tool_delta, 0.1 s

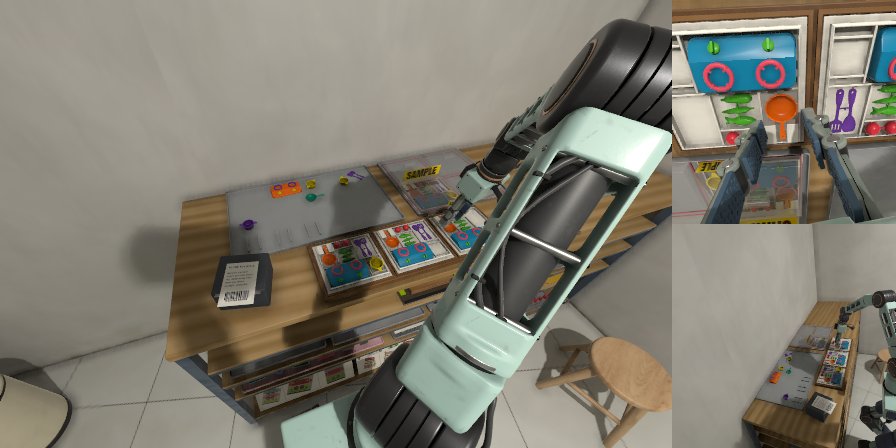R 339 532 567, -12 97 21, -86 0 -51, 44. Base. Camera 603, 0 70 71, 100 0 0

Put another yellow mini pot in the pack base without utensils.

R462512504498498495503 B500500500
